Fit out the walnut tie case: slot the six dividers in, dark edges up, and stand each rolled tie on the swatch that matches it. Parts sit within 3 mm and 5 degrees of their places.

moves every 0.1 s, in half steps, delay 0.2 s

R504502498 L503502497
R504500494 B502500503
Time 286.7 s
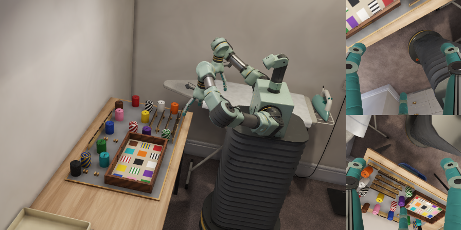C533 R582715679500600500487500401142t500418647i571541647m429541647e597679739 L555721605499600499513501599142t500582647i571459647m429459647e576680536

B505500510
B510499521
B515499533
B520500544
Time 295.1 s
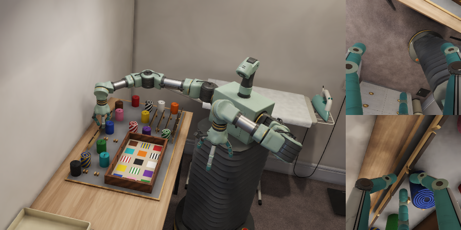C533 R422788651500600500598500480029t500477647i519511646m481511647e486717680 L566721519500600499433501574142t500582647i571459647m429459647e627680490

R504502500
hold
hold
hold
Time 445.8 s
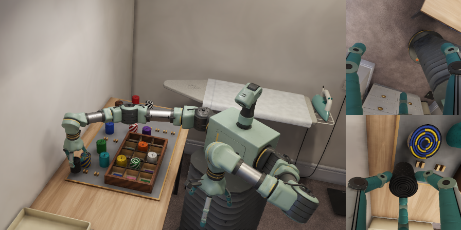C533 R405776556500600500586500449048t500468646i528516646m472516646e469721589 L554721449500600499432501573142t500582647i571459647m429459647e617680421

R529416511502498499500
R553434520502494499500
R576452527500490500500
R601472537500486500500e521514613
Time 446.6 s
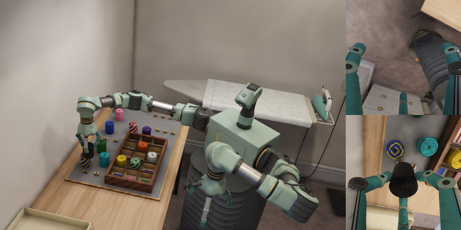C533 R424757563499600500590501457048t500468646i528516646m472516646e472714609 L554721449500600499432501573142t500582647i571459647m429459647e617680421

R634496548499482498500
R634498548501482497500
R634498546501482497500
R632498547501482497500i487491496m513494496
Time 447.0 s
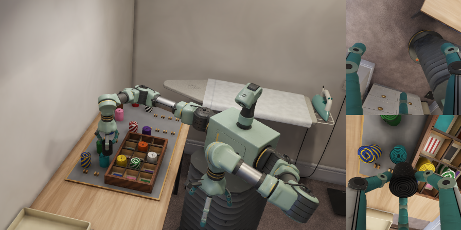C533 R446757571499600500594501466048t500468646i528516646m472516646e480715628 L554721449500600499432501573142t500582647i571459647m429459647e617680421

R631496545499482498500
R622502545499484498500
R611508539499486498500
R587520531499488498500
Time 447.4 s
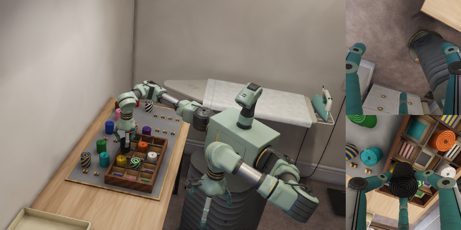C533 R468757579499600500597501476048t500468646i529516647m472517646e490715642 L554721449500600499432501573142t500582647i571459647m429459647e617680421

R562530520
R536536512
R519536507500498500500
R508526503
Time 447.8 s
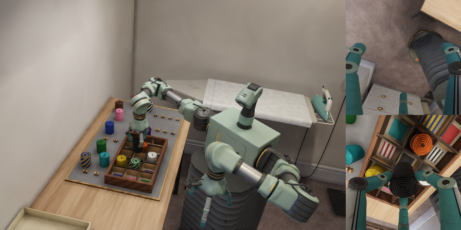C533 R482761584500600500598500482048t500468646i529516647m472517646e498714651 L554721449500600499432501573142t500582647i571459647m429459647e616680421

R504516500
hold
hold
hold
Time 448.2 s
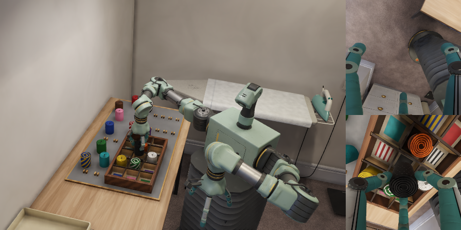C533 R483766584500600500599500483048t500468646i529516647m472517646e500714652 L554721449500600499432501573142t500582647i571459647m429459647e616680421

R502498499
R503502501
R503508501499500498500
R503514501
R503524501
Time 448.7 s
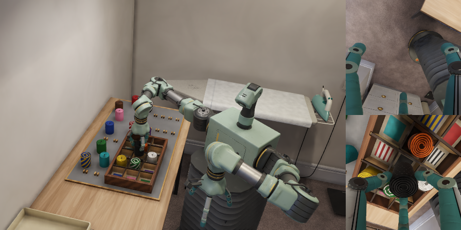C533 R483767584500600500599500483048t500468646i529516647m472517646e500714652 L554721449500600499432501573142t500582647i571459647m429459647e616680421

R503534501i486493495m512493496
R503544501
R502550499
R502548499
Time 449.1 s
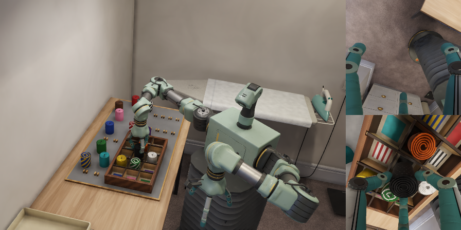C533 R483772585501600500599499483048t500468646i528516647m472516646e500714653 L554721449500600499432501573142t500582647i571459647m429459647e616680421

R503540501
R503528501
R504516500
hold
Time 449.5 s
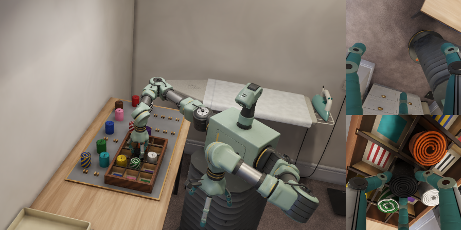C533 R483780585501600500599499483048t500468646i528516647m472516646e500714653 L554721449500600499432501573142t500582647i571459647m429459647e616680421

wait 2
R502500499t500507498i490494497m509495497
Rt500502499i496498499m503498499
R502498499500498500500t500499500i501500500m499500500
R503496501t500498500i502501500m498501500
R503486501500500500500t500497500i503502500m497502500
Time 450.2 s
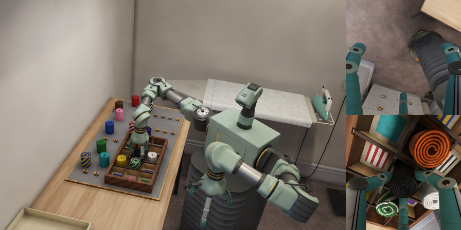C533 R483781584501600499599499483049t500468646i529517647m472517646e500714653 L554721449500600499432501573142t500582647i571459647m429459647e616680421

R503472501t500496500i503502500m496502500
R502446499t500495500i503502500m496502500
R504426498
R504406498
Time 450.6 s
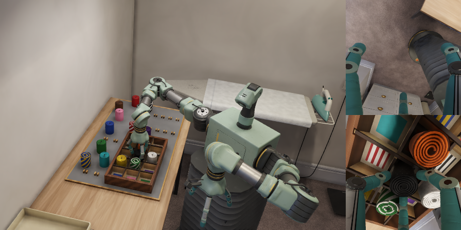C533 R483780585501600499599499483056t500465646i532518647m469518646e500714653 L554721449500600499432501573142t500582647i571459647m429459647e616680421

R504396500
R502388499
R502388499
R502398499503500501500
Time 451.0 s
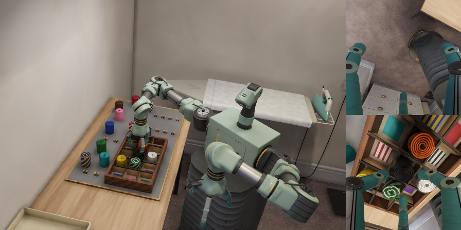C533 R483766584500600499599500483062t500461646i534520647m466519646e500713653 L554721449500600499432501573142t500582647i571459647m429459647e616680421

R503414501
R504440500
R504462500
R504482500500500500500
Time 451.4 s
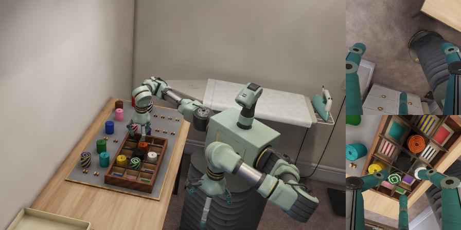C533 R483749585500600500599500483062t500461646i534520647m466520646e497713649 L554721449500600499432501573142t500582647i571459647m429459647e616680421

hold
hold
hold
hold
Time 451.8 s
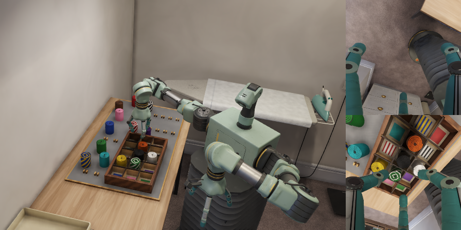C533 R483744585500600500599500483062t500461646i534520647m466520646e495712648 L554721449500600499432501573142t500582647i571459647m429459647e616680421

hold
R502498499
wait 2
R503500505t500499500i501500500
R500502513
R497510532
R491516553e544500543
R486526579500498500500e566504558
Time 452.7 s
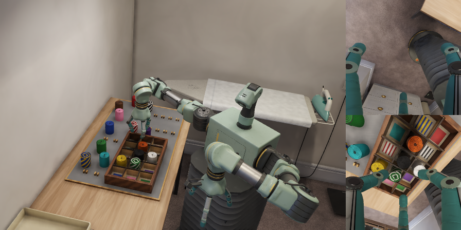C533 R482745585500600500599500483062t500461646i534520647m466520646e496712649 L554721449500600499432501573142t500582647i571459647m429459647e616680421

R482532599
R479538613
R477540618501498502500
R478540620501498502500
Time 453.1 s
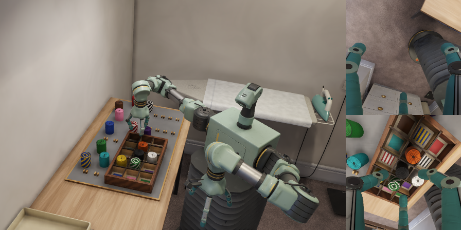C533 R480749596500600500599500484063t500460646i534520647m466520646e506713657 L554721449500600499432501573142t500582647i571459647m429459647e616680421

R476540621501496502500
R476540621e572502533
R475540622
R476542621501498502500
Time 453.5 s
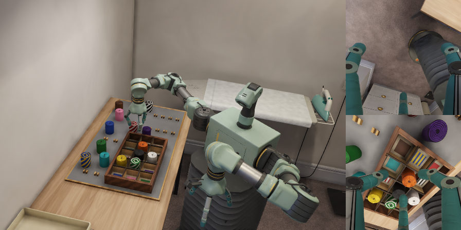C533 R476756616500600500599500485063t500460646i534520647m466520646e523711667 L554721449500600499432501573142t500582647i571459647m429459647e616680421

R478542620
R481542612501496502500
R482540601e520506506
R485536577e508514503
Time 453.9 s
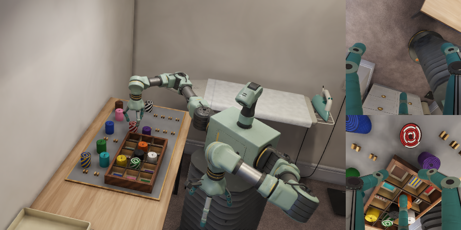C533 R471764637500600500599500487063t500460646i534519647m466520646e533712671 L554721449500600499432501573142t500582647i571459647m429459647e616680421

R490530555
R495520531
R500514515
hold
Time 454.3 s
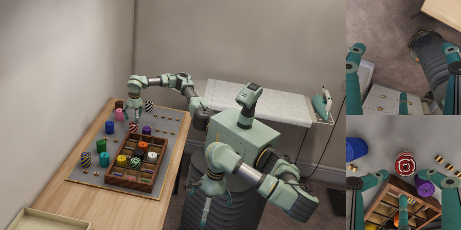C533 R468771652500600500599500488063t500460646i534519647m466520646e536713672 L554721449500600499432501573142t500582647i571459647m429459647e616680421

hold
R502496499500500500500
hold
hold
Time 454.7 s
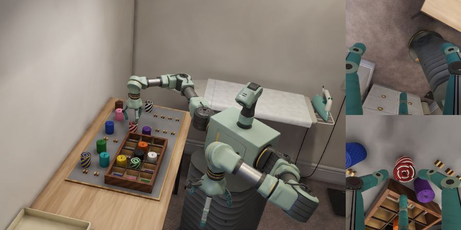C533 R468773654500600500599500488063t500460646i534519647m466520646e536714672 L554721449500600499432501573142t500582647i571459647m429459647e616680421

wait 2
R503500501
R503502503
R503510505
R503516507
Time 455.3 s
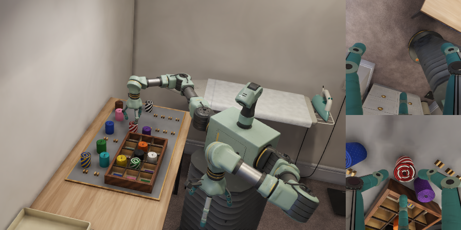C533 R468773654500600500599500488063t500460646i534519647m466520646e536714672 L554721449500600499432501573142t500582647i571459647m429459647e616680421

R502524508
R503530505
R502536504
R503538501
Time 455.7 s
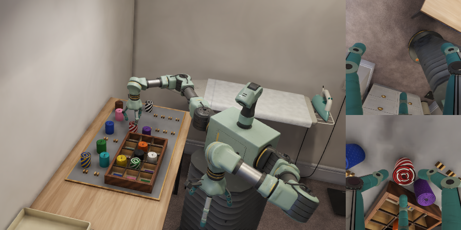C533 R468776655500600500599500488063t500460646i534519647m466520646e536715672 L554721449500600499432501573142t500582647i571459647m429459647e616680421

R503532501
R504520500
R502508499
R504502498
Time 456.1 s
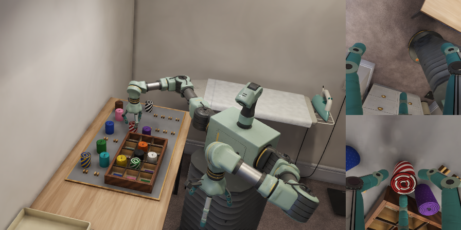C533 R468782655500600500599500488063t500460646i534519647m466520646e536717672 L554721449500600499432501573142t500582647i571459647m429459647e616680421

hold
hold
R503496501
hold
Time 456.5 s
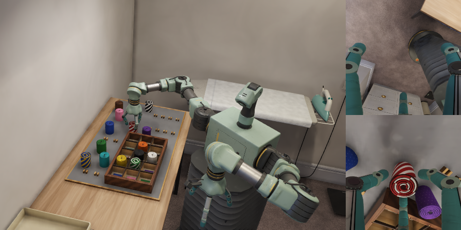C533 R468784655500600500599500488063t500460646i534519647m466520646e536718672 L554721449500600499432501573142t500582647i571459647m429459647e616680421

hold
hold
R503496501
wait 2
R503496501500498500500t500508500i492496500m507496500
Rt500512500i489494500m510494500
R502496499t500512500i489494500m510494500
Rt500506500i496498500m504497500
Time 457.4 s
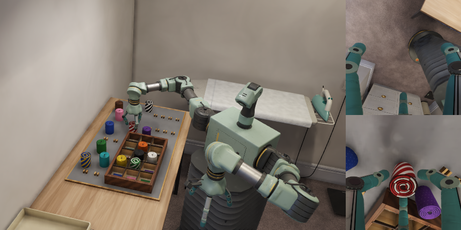C533 R468784655500600500599500489056t500464646i531518647m469518646e536718672 L554721449500600499432501573142t500582647i571459647m429459647e616680421

Rt500503498i494496497m505497498
R502494499t500507497i489493495m510494496
R503486501t500510496i486491494m513492494
R503472501i487493495m513493495e500496500
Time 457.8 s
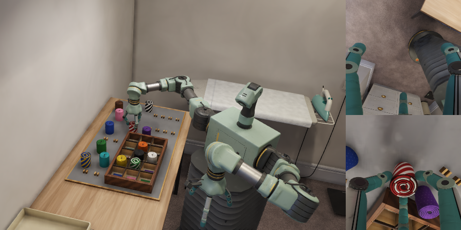C533 R468784655500600500599500489050t500467647i528516647m471517647e536717672 L554721449500600499432501573142t500582647i571459647m429459647e616680421

R504452500500502500500e498488501
R504434498e497478499 Le498500501
R502420490e492468497
R502418479e487466495
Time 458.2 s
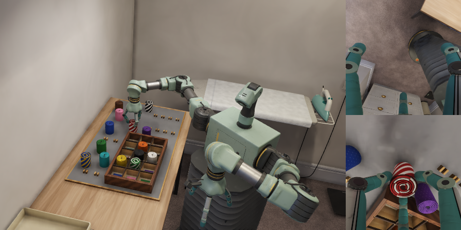C533 R468779655500600500599500488048t500468646i528516647m472516646e536717672 L554721449500600499432501573142t500582647i571459647m429459647e616680421

R501426455500498500500
R500442432
R499462402
R498476380500498500500
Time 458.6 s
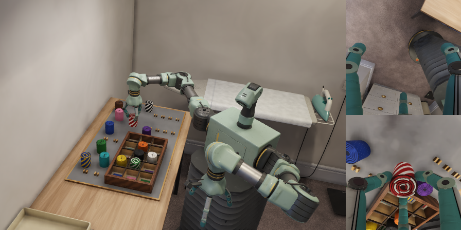C533 R468766651500600500599500489048t500468646i528516647m472516646e536711671 L554721449500600499432501573142t500582647i571459647m429459647e616680421

R497486365500496500500e428510474
R497490358e419516467
R497490356500496500500e412518461
R498492358e405516451
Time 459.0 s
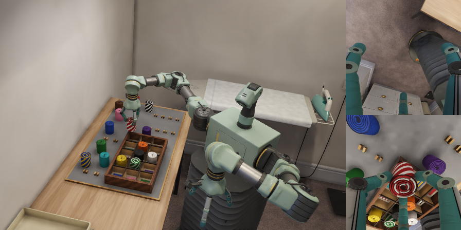C533 R467763631500600500600500490048t500468646i528516647m472516646e528710669 L554721449500600499432501573142t500582647i571459647m429459647e616680421

R498492358498496501500
R498496362
R498500376
R499508397500498500500
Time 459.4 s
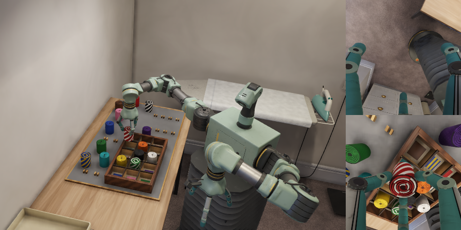C533 R466762607500600501600500492048t500468646i528516647m472516646e512713661 L554721449500600499432501573142t500582647i571459647m429459647e616680421

R501514425
R502518453
R503516477
R502512490
